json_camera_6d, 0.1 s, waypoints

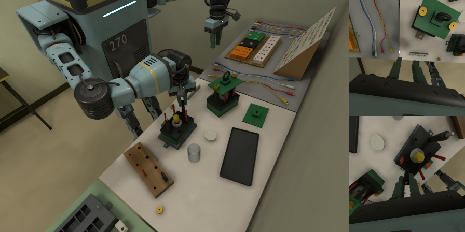R 37 -59 811, 10 65 75, -97 25 -8, 14. L 197 -347 875, 10 66 75, -72 56 -40, 29. Base. Camera 731, -10 -65 -75
{"right": {"position": [0.037, -0.059, 0.811], "rotation": [0.239, 0.717, -0.654, -0.966, 0.247, -0.083], "gripper": 0.014}, "left": {"position": [0.197, -0.347, 0.875], "rotation": [0.685, 0.498, -0.532, -0.722, 0.563, -0.402], "gripper": 0.029}, "base": [0.000, 0.000, 0.000]}

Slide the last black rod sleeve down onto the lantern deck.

{"right": {"position": [0.038, -0.047, 0.823], "rotation": [0.240, 0.713, -0.659, -0.965, 0.250, -0.080], "gripper": 0.009}, "left": {"position": [0.197, -0.347, 0.876], "rotation": [0.685, 0.493, -0.536, -0.720, 0.567, -0.400], "gripper": 0.029}, "base": [0.000, 0.000, 0.000]}
